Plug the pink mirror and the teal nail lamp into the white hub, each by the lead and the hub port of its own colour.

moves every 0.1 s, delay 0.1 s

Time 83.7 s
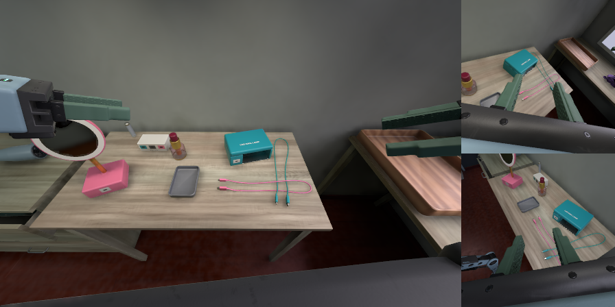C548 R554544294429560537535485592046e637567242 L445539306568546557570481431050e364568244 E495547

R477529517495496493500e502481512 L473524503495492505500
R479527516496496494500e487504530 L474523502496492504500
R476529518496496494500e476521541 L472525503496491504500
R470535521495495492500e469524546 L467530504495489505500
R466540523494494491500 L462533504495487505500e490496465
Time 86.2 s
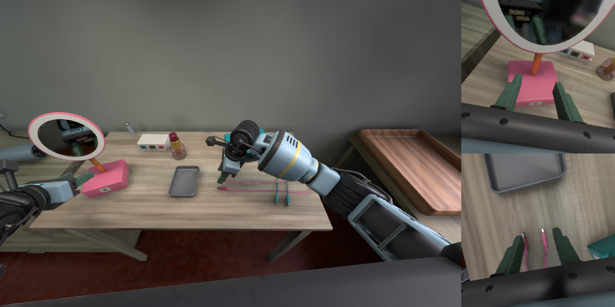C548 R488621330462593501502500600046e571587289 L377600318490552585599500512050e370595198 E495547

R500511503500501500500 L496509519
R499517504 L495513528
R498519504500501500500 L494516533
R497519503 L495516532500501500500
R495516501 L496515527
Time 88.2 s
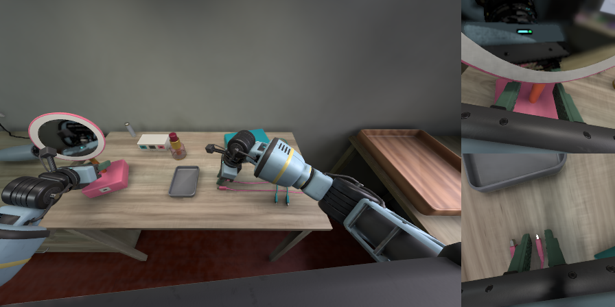C547 R486632333463593501503500600022e568589288 L373611338491552585599500511049e373599216 E495547

R497497497 L499500501500500500460
R501493495500501501500 L499499500500500500471
R505488491 L499495499
R508484486500502500500e511502496 L497490499500499500500e495493499
R511480481500503500500 L489484497500498500500
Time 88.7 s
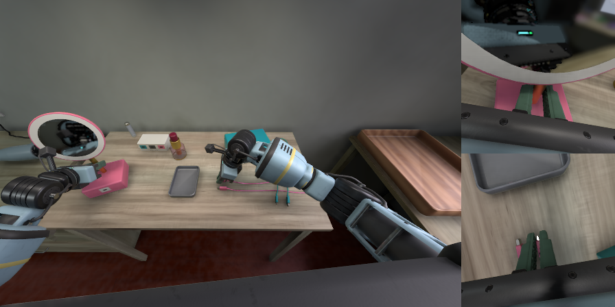C548 R487628329463593502504500600007e572590286 L373611338491552585599500511016e373598216 E495547

R514478478500504500500 L481482495501497500500
R518478474500506500500 L472488491501496500500
R521478472499509500500 L467496490500495500500
R525480471499512500500 L471504492500496501500
R529482471499514500500 L481510495500497501500
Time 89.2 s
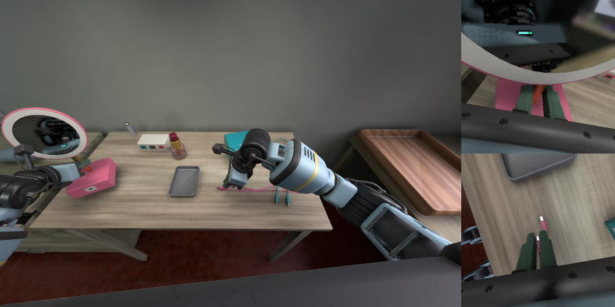C548 R496616316463593507517500599007e584591282 L360606335485552584598500518016e369593212 E495547

R532486471500516500500 L491511496
R534490473500518500500 L497508498
R534494476499520500500 L500505499
R533499479499521500500 L501504499
R530505483499520500500
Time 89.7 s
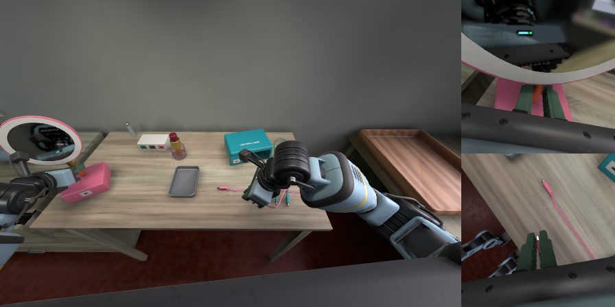C548 R515611300468593520552500586007e600592273 L356611334483552584598500519016e369594211 E495547

R527509488500519500500
R524514494500517499500
R520517499499515499500
R514520504499513500500
R509522508500510500500
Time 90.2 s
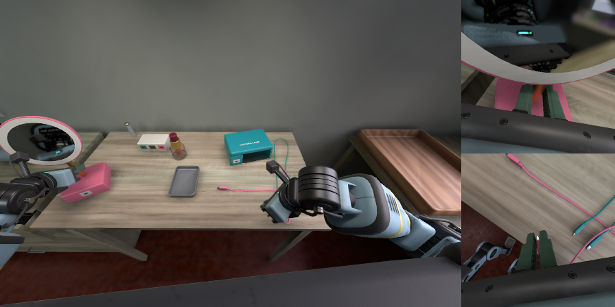C548 R526617297475593527574500568007e609595262 L356611334483552584598500519016e369595211 E495547

R505523512501508500500
R501522514501505500500
R499520513500503500500
R497517512500502500500
R497513510
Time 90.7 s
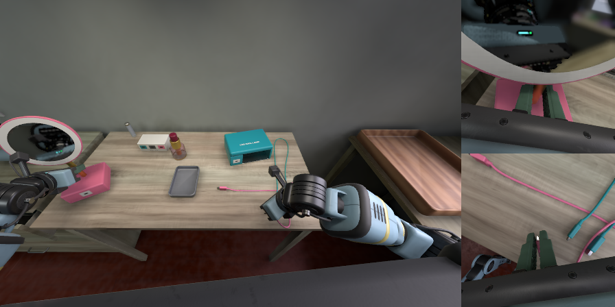C548 R527630305478593530581500559007e608598259 L356611334483551584598500519016e369595211 E495547

R498508507
R499503503
hold
R500500500
hold
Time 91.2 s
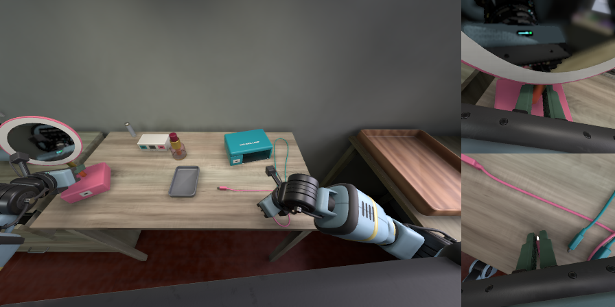C548 R527632306478593530581500559007e607599259 L356611334483551584598500519016e369595211 E495547

L500499500500500500500
hold
hold
hold
L500498499
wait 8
R503494500499499499500 L500500500500500500530
R506485501498498499500 L500499499
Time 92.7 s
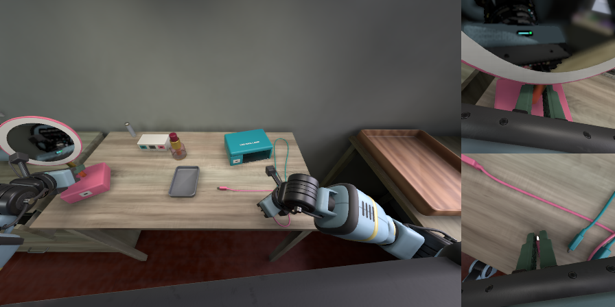C548 R527630306478593529580500560007e607598260 L356611334483551584598500519025e369595211 E495547

R511474502497496498500 L502499493
R518466501497495497500 L505499486498500499500
R526460499496494496500 L513493474496502496500
R533458498495494496500 L523487464493505492500
R538460495496493496500 L539486464489507487500
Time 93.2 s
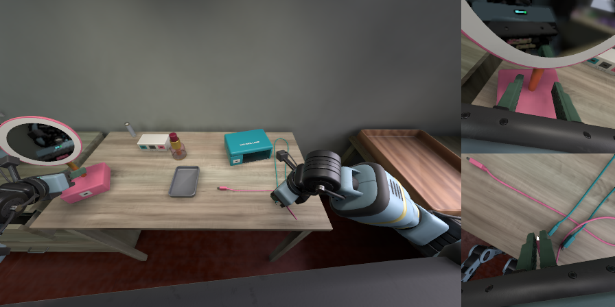C548 R540610306481596521574500567007e614587264 L363606321492558581599493515046e366591202 E495547

R541465493497494497500 L552486471487508484500
R540474492497495498500 L560486477487508484500
R536483491498496498500 L563486481487508484500
R526494490500497499500 L564485485487507484500
R515504490501498501500 L564484487487506484500
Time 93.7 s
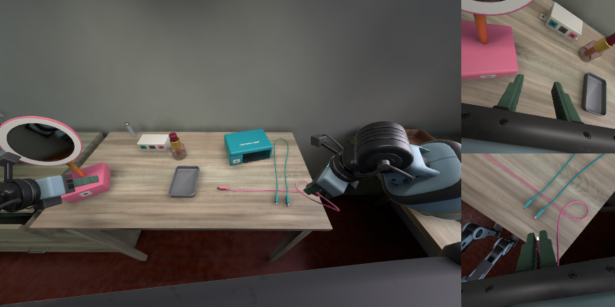C547 R558600301482597517568499573007e629573255 L396598310521573565594467507046e362584204 E495547

R500515493501499503500 L564483488488506485500
R488523495502499503500 L564483490489506486500
R475529498503498503500 L563482492489505486500
R466532501504497504500 L564481492489505486500
R461533503504495504500 L564481493490505487500
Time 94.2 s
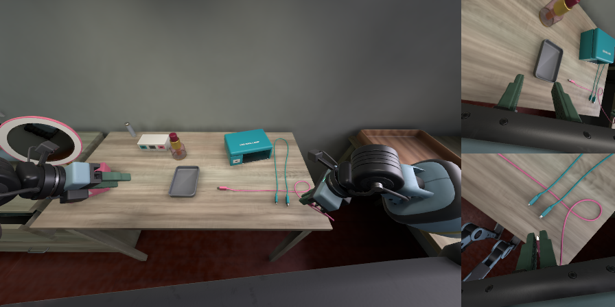C548 R549613299477595520566500575007e627580252 L427590306543576548585447507046e364585223 E495547

R461533504503494504500 L564481494491504489500
R465530505502492503500 L563481496491503490500
R471526505502490502500 L562481497492502491500
R478521504501490502500 L558483498493501493500
R484517503501490502500 L552486500495501495500
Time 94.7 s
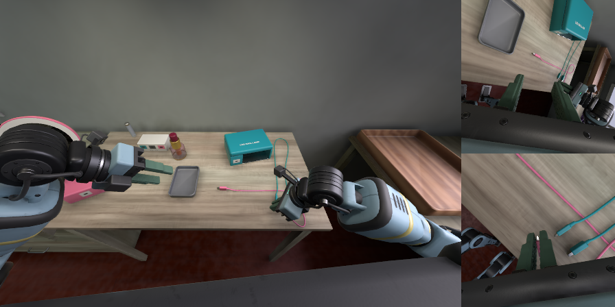C548 R532628302469593519553500585007e615593256 L460580303558574533575435512046e381590250 E495547

R491512502501492501500 L537490502497500498500
R496508502500495500500 L522495502498499500500
R498503501 L509498501
R499500500500499500500
hold
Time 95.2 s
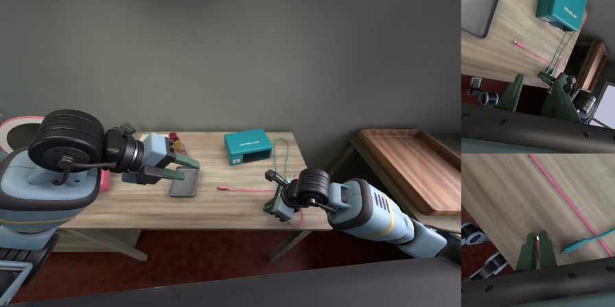C548 R529632303467593517546500589007e614595257 L471577304559574531574435515046e390590260 E495547

L500500500
hold
hold
hold
L501500500
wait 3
R500500500500500500519
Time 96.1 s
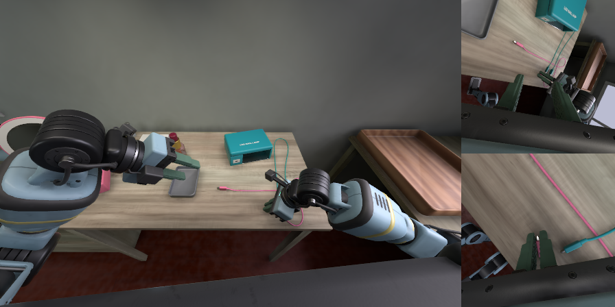C548 R529632303467593517546500589007e614595257 L472577304559574531574434515046e390590260 E495547

hold
hold
hold
R501496499
R502489499
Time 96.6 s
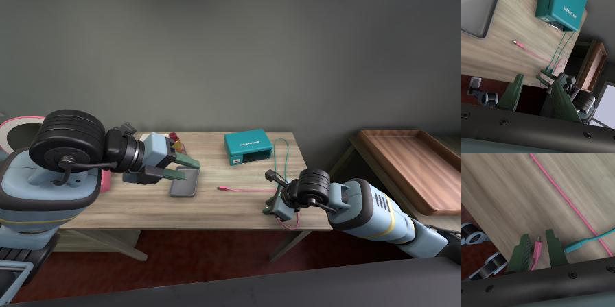C548 R530631303467593517546500589026e614594257 L472577304559574531574434515046e390590260 E495547

R504478500502496498500
R506467501504489495500
R506468502507481491500
R505480504511472487500
R504493504513467484500
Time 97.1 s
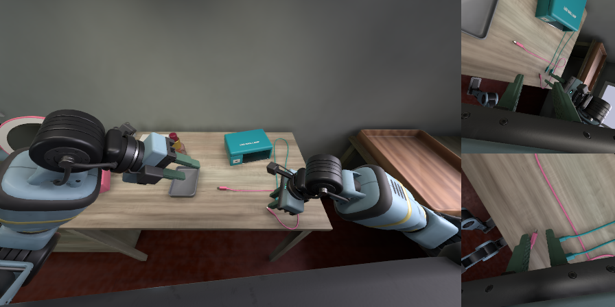C548 R532618304476595520512483598026e614587264 L472577304559574531574434515046e390590260 E495547

R504498503512465483500
R503500502511465483500
R503501501510465483500
R504502501509465482500
R504502500509465481500
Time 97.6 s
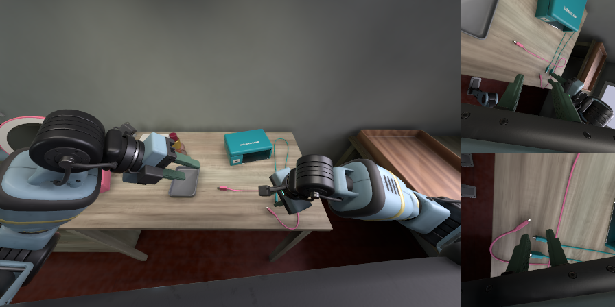C548 R534618304491596527450472582026e612582271 L472577304559574531574435515046e390590260 E495547

R504502499508465481500
R505502498506465481500
R507502497505467481500
R507502497504469481500
R507505498503476485500
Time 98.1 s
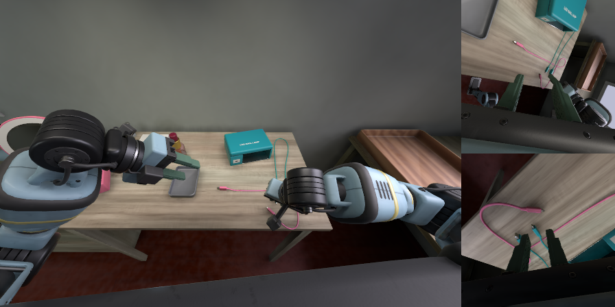C548 R537619303506593537404496528026e610577276 L472577304559574531574435515046e390590260 E495547

R505510500502487492500
R504510502501495497500
hold
hold
R499500499500500500500
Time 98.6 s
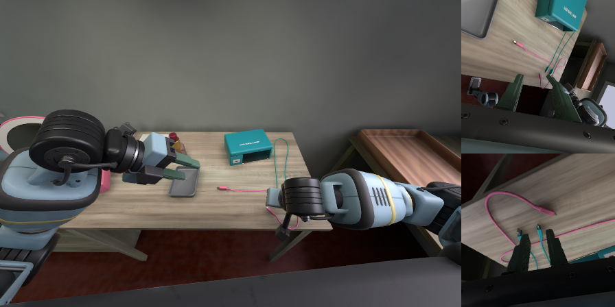C548 R539622304508592538402500520026e611577276 L472577304559574531574434515046e390590260 E495547

hold
R500503502500500500496
R500509505
R500515508
R500520509
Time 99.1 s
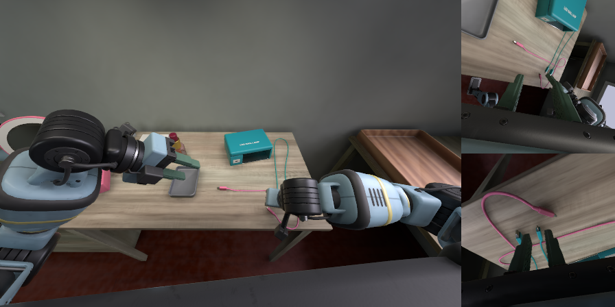C548 R539626306508592538402500520022e610578275 L472577304559574531574434515046e390590260 E495547

R501519508
R501515506
R501509504
hold
L500500500
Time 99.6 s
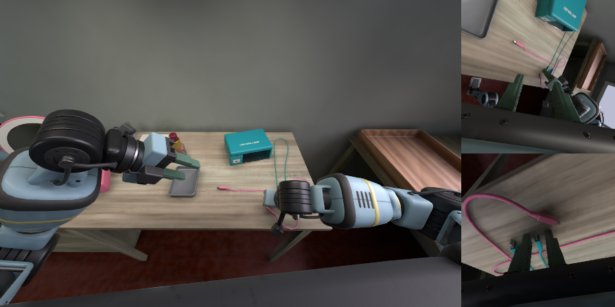C547 R539632308508592538402500520022e610580274 L472577304559574531574434515046e390590260 E495547

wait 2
R500501501500500500478 L500500501500500500476
R500499501
R500494501500500501500 L501500500499498501500
R499487501499502502500 L503499499498497501500
R495480502496510508500 L508498499497495502500
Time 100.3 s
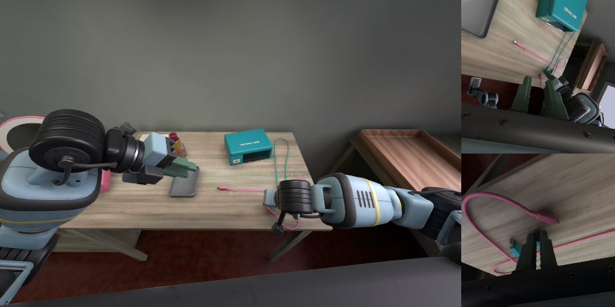C548 R539629308507592538402499521007e611578275 L472577303558575531574435518022e391590261 E495547

R489476503493519514500 L513499500497492504500
R486478504490526518500 L521502502500491505500
R483482504487529520500 L528505503503491505500e522493520
R482485505485531519500 L532509505508492504500e518491518
R481486505484531517500 L532511507512495503500e518497512
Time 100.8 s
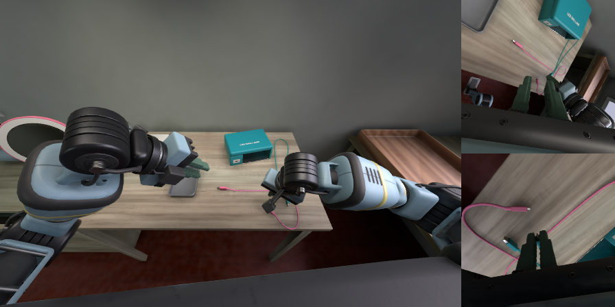C548 R532619310492597522423480560007e608579276 L483578304547579540575440528022e401586271 E495547

R481486505482532516500 L527513509514500502500
R480486505481532514500 L521514510514503501500
R481487505479531512500 L513514509510504501500
R481486505478530511500 L508511508506503500500
R481486505477530509500 L504507506
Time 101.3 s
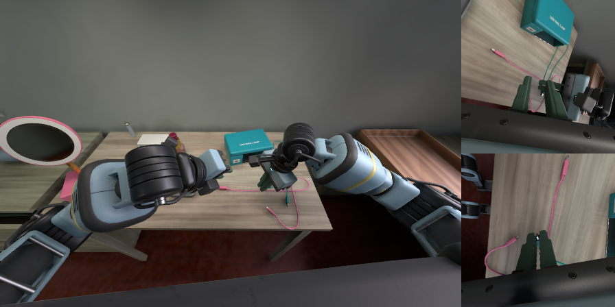C548 R522611313471596498475495597007e601582279 L494585309546570555578438513022e405589270 E495547

R480486505476530507500 L502504502
R480486505474529505500
R481485505473528504500 L500500500
R481485506472527502500
R480485506471526501500
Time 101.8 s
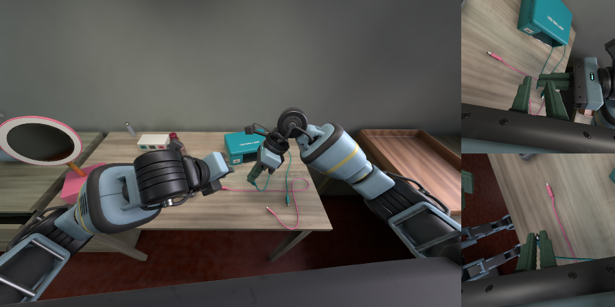C548 R511603316453584475526541587007e591584284 L495587310546569556577438512022e405590270 E495547

R480484506469525499500
R481484505469524498500
R481485505470521497500
R483486505473517497500
R487489504480512497500
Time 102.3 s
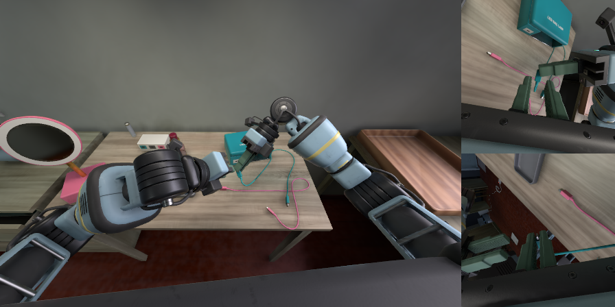C548 R500594319438563454557577529007e581584288 L495587310546569556577438512022e405590270 E495547

R492494503488507497500
R496497501494503499500
R499499500498501500500
hold
hold
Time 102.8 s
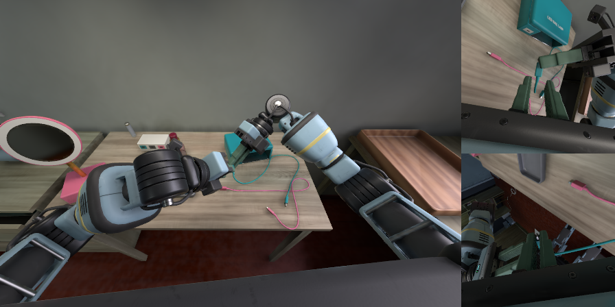C548 R498592320436559450560579516007e578583289 L495587310546569556577438512022e405590270 E495547

hold
hold
hold
hold
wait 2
L503504504
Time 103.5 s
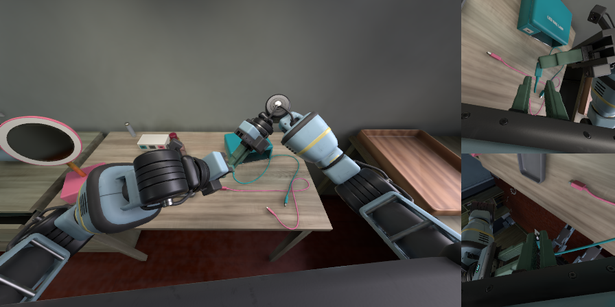C548 R498592320436559451560578516007e578583289 L495587310546569556577438512022e405590270 E495547

L505508508499499500500
L507511510
L508512510499499499500
L507510509
L505507506
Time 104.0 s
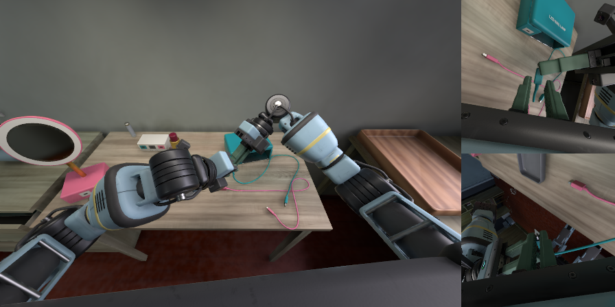C548 R498592320436559451560578516007e578583289 L499592315546569556577437515022e408592270 E495547

L502504502
hold
L500500500
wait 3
L500500500500500500478
hold
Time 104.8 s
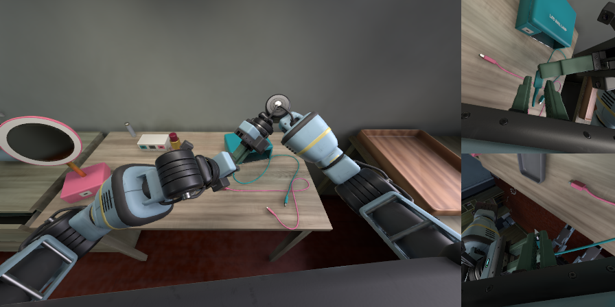C548 R498592320436559451560578516007e578583289 L499593316546569556577437514014e408592270 E495547

hold
hold
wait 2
R500500500500500500515
hold
hold
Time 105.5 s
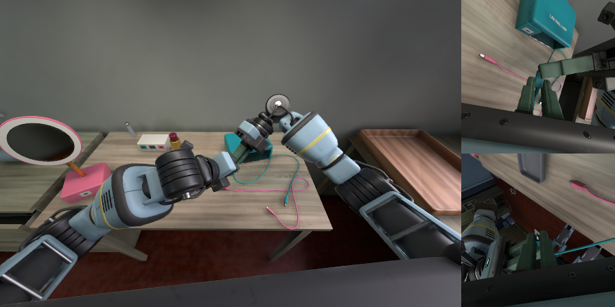C548 R498592320436559450560578516022e578583289 L499593316546569556577437514012e408592270 E495547

hold
R503498503
R508493507
R513491517506499500500 L500501501499500501500
R516494532517496501500 L501503503499500503500
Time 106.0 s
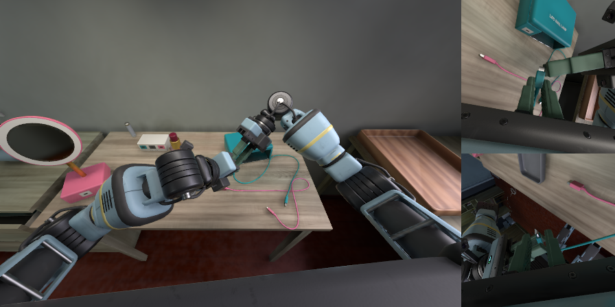C548 R502590325437562454559577522022e579580291 L499593316545570555577438515012e408592270 E495547

R513500544527492503500 L503508508497500507500
R507509549534488505500 L505515514496500512500
R502515549539486505500 L507522522495499518500
R500517549540485503500 L509529528494498523500
R499516550540483502500 L511533531494499526500e543475523
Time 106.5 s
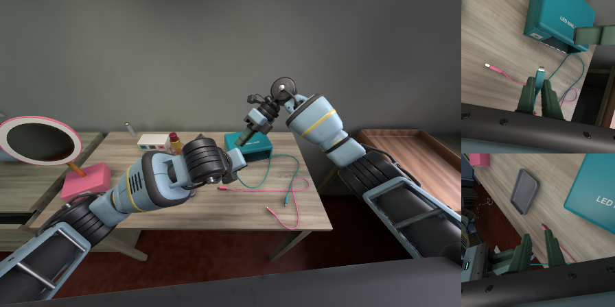C548 R505595351439578486542547578022e577573295 L503605327520585548592466521012e420586278 E495547

R498517550540482500500 L510535532494499527500e544467523
R496518548538483499500 L507535530496498524500e542473516
R493521545534485499500 L504534525499499518500
R491521535525489499500 L502529518500500511500
R489518520513494499500 L500520511
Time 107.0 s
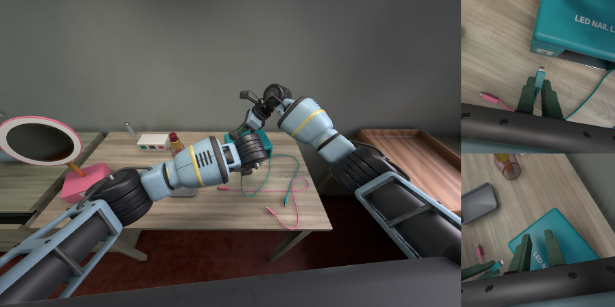C548 R502605373441579516519494598022e570571296 L506622340490589544597500523012e441576284 E495547

R490512508505498500500 L500512505500500501500
hold
hold
hold
hold
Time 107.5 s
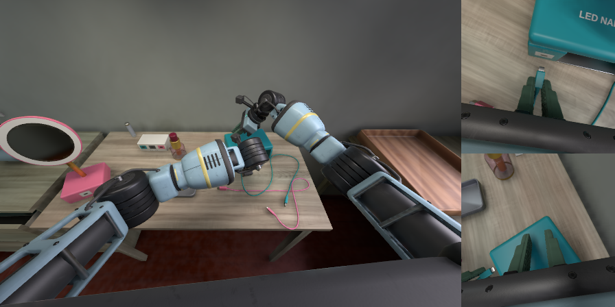C548 R501607375441579517518492598022e567572296 L506624341489589544597500523012e442577284 E495547

R500505499 L499502504
R501508499 L499503507
R502511499 L499504509
R502511499500500499500 L499504510499500500500
R501511499 L499503508
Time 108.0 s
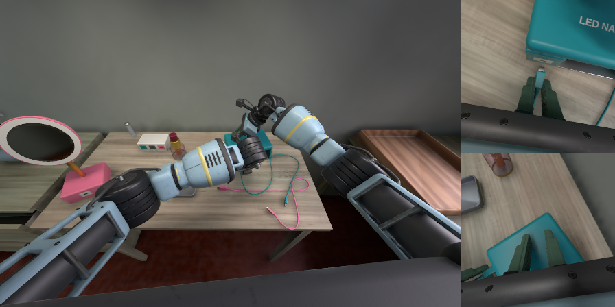C547 R501610375440578518518491598022e568573296 L506626345489590543597501523012e443576284 E495547

R501513499499500498500 L499502505
R501514499 L499501505
L499502505
L500502504
L499503503
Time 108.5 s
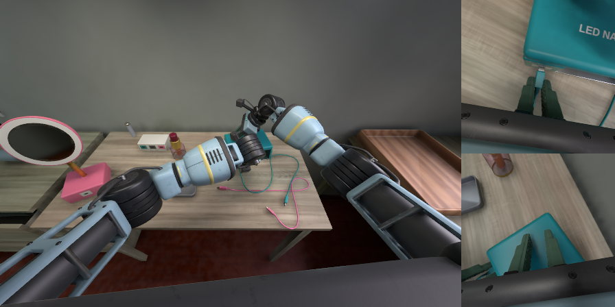C547 R501610375440578517518492598021e567573296 L506626346489590543597500523012e444576285 E495547

L499503503
L498504504
hold
hold
R502518497498500496500 L498501503500500500500
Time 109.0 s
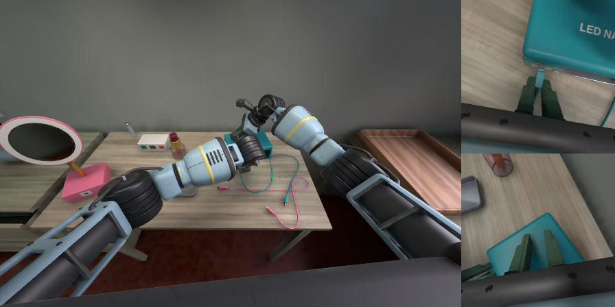C547 R501610375440578518518492598021e567573297 L505627347489590543597500523012e444576285 E495547

R503522496 L498500504501500500500
R503523495498499496500 L496500506
L495499509502499501500
L494499511
R503524495497499495500 L494499513
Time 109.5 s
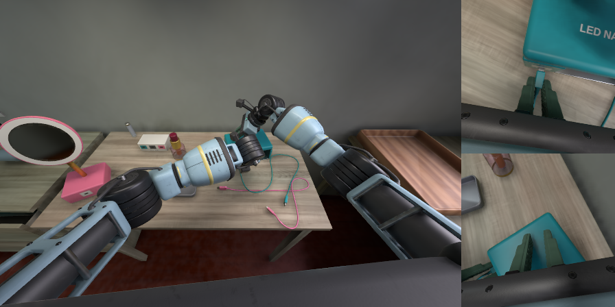C547 R501610375440578518518491598019e567573297 L505627347490590543597500523012e444576285 E495547

hold
L494499512
hold
hold
L493499513504499501500
R503524494 L492499515
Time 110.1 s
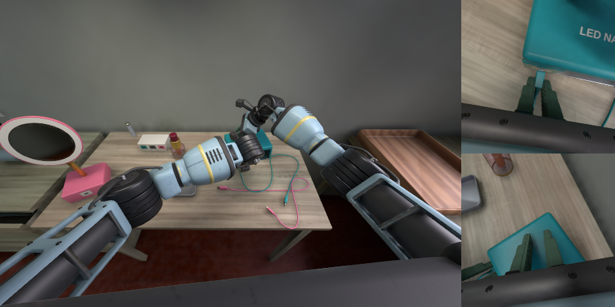C547 R501610375441579518518492598019e567573297 L505627348490589543597500523012e444576285 E495547

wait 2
L492498513
hold
L493499512
R503521496497499496500 L496499507502499501500
R502518498498500497500 L499500501500499500500
